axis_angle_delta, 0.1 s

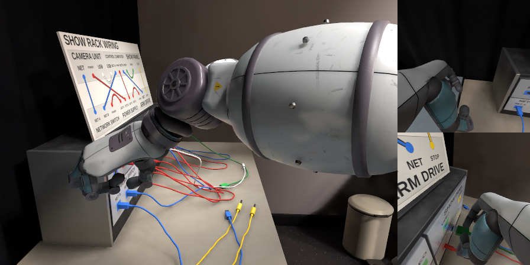R 926 -382 975, 39 1 -92, 1 -100 -1, 6, tips 24 39 134, 27 74 137, 9 56 78. L 886 319 1040, 20 -43 -88, -91 -42 0, 21, tips 24 -29 133, 25 -87 135, 8 -54 93. Base. Camera 691 763 1275, 9 -96 -26, -100 -9 -1

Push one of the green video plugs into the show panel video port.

right position: 0.2 0.0 -0.1; rotation: -0.40 -0.91 0.05 0.3; gripper: 0.0; thumb: 0.4 2.0 -1.0; index: 0.4 -2.0 -1.3; middle: 0.0 0.1 -0.2
left position: 0.1 0.0 0.0; thumb: 0.0 0.0 0.0; middle: 0.0 0.0 0.0
base: 0.0 0.0 0.0
